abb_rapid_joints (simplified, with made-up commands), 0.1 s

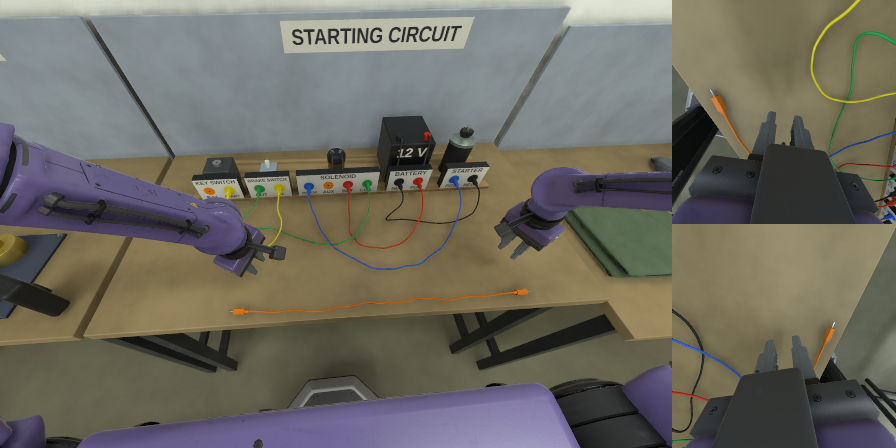R joints 164 43 -17 114 -44 -56 92, 408 -469 959, 0 -12 -99, -90 -43 5, 24. L joints 152 11 20 129 -47 -29 129, 424 160 960, 20 -1 -98, 86 -49 18, 24. Torso joints 779. Base. Head -5 53. Camera 124 -8 1487, 60 -5 -80, -9 -100 0
T_ROB_R: MoveAbsJ [164.4,43.4,-16.6,113.6,-44.5,-55.6,92.2], v10, fine, tool0;
T_ROB_R: g_MoveTo 24.0;
T_ROB_L: MoveAbsJ [152.0,11.0,19.9,129.0,-47.4,-28.8,129.4], v10, fine, tool0;
T_ROB_L: g_MoveTo 24.0;
Set_torso [778.7];
Set_base [0.0,0.0,0.0];
Set_head [-5.2,52.8];

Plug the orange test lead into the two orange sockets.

T_ROB_R: MoveAbsJ [168.1,34.5,-30.1,122.9,-40.8,-41.0,96.9], v600, fine, tool0;
T_ROB_L: MoveAbsJ [155.3,6.5,17.1,136.3,-39.8,-29.3,141.0], v300, fine, tool0;
Set_head [-5.2,52.7];
